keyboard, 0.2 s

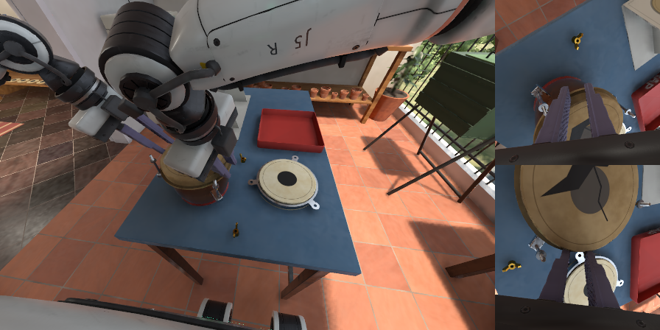R -46 276 261, 13 91 39, 38 -41 83, 23. L -219 279 342, 36 89 27, 38 -40 83, 23. Base. Head 8 46. Camera 406, 0 72 69, 100 0 0

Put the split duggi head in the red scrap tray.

R> a3 w1 x1 L> d3 s3
